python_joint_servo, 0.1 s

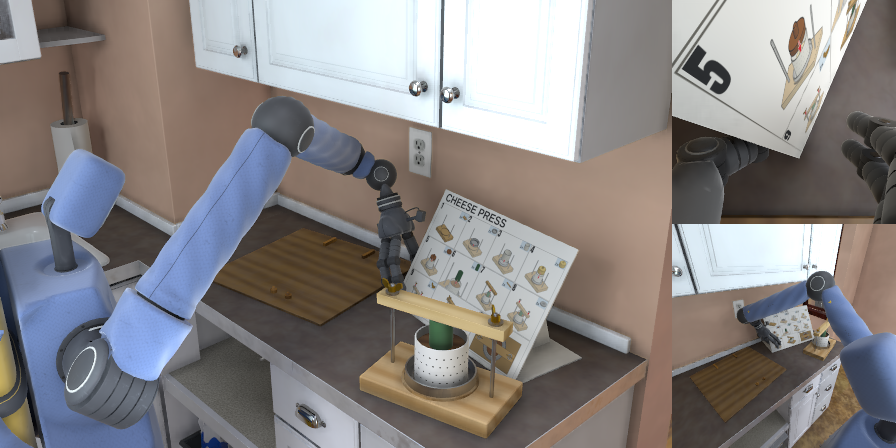R joints 137 -9 -142 82 -76 45 -54, 826 -39 974, 4 -46 -88, -89 -42 18, 60, tips 0 -12 177, 15 71 178, -15 70 178. Torso joints 445. Base. Camera -80 -1454 1826, 41 83 -39, 89 -46 -3
arm.servo_j([2.388, -0.149, -2.473, 1.425, -1.326, 0.786, -0.946])
arm.gripper.move(0.060)
arm.move_thumb(0.000, -0.012, 0.177)
arm.move_index(0.015, 0.071, 0.178)
arm.move_middle(-0.015, 0.070, 0.178)
torso.move(0.445)
base.move(0.000, 0.000, 0.000)

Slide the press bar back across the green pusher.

arm.servo_j([2.406, -0.136, -2.477, 1.467, -1.306, 0.781, -0.928])
arm.gripper.move(0.061)
arm.move_index(0.015, 0.072, 0.178)
arm.move_middle(-0.015, 0.071, 0.178)
